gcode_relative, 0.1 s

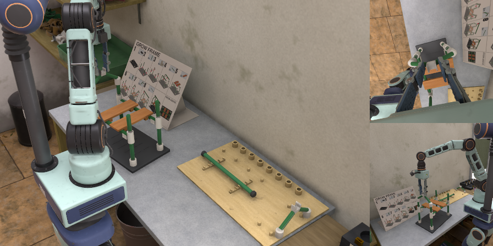R 294 437 1179, 0 0 -100, 98 17 0, 38. Base. Camera -367 -1116 2012, 47 68 -56, 82 -57 -1

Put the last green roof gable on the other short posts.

G91 G1 X-0.1 Y0.0 Z11.4
